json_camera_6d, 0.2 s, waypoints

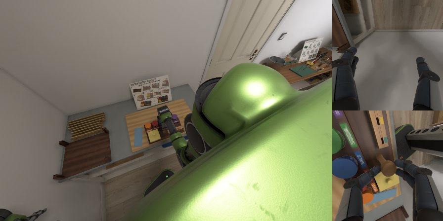R -19 146 986, 8 81 59, 22 56 -80, 30, tips 0 -24 145, 12 23 147, -12 23 147. L -640 594 545, -14 54 83, 25 83 -50, 126, tips 0 75 145, 12 -74 147, -12 -74 147. Base. Head -45 55. Camera 1030, 0 -57 -82
{"right": {"position": [-0.019, 0.146, 0.986], "rotation": [0.972, -0.193, 0.137, 0.224, 0.558, -0.799], "gripper": 0.030, "thumb": [0.000, -0.024, 0.145], "index": [0.012, 0.023, 0.147], "middle": [-0.012, 0.023, 0.147]}, "left": {"position": [-0.640, 0.594, 0.545], "rotation": [0.958, -0.138, 0.251, 0.251, 0.827, -0.503], "gripper": 0.126, "thumb": [0.000, 0.075, 0.145], "index": [0.012, -0.074, 0.147], "middle": [-0.012, -0.074, 0.147]}, "base": [0.000, 0.000, 0.000], "head": [-0.780, 0.964]}

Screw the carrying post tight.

{"right": {"position": [-0.019, 0.147, 0.986], "rotation": [0.972, -0.192, 0.137, 0.223, 0.557, -0.800], "gripper": 0.013, "thumb": [0.000, -0.016, 0.143], "index": [0.012, 0.017, 0.145], "middle": [-0.012, 0.017, 0.145]}, "left": {"position": [-0.640, 0.595, 0.544], "rotation": [0.956, -0.140, 0.259, 0.256, 0.829, -0.498], "gripper": 0.126, "thumb": [0.000, 0.075, 0.145], "index": [0.012, -0.074, 0.147], "middle": [-0.012, -0.074, 0.147]}, "base": [0.000, 0.000, 0.001], "head": [-0.780, 0.964]}
